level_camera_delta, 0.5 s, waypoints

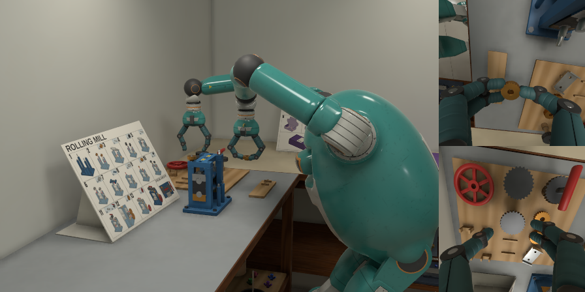R -100 452 2016, 1 100 0, 99 -1 -15, 62, tips 0 -40 145, 12 39 146, -12 39 146. L 92 445 1783, 1 100 2, -97 1 24, 19, tips 0 18 129, 12 -17 130, -12 -18 130. Base. Camera 1369, 0 22 98, 100 1 0

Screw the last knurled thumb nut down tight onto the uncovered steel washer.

R500500500500500500501t500501500i500500500m500500500 L427433424498476501485t500494497i500504498m500505498 B500500500
